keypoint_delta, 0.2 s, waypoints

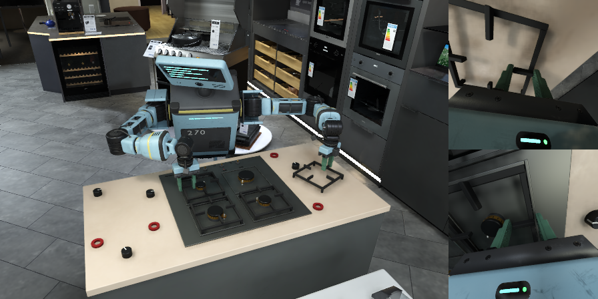R -169 906 1269, 0 100 0, -94 0 -35, 50. L 498 900 1430, 0 100 -1, 75 0 66, 41. Base. Camera 1812, 0 49 87, 100 0 0

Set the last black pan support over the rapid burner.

R499501500501499500501500500 L500500500489500491511500509 B500500500
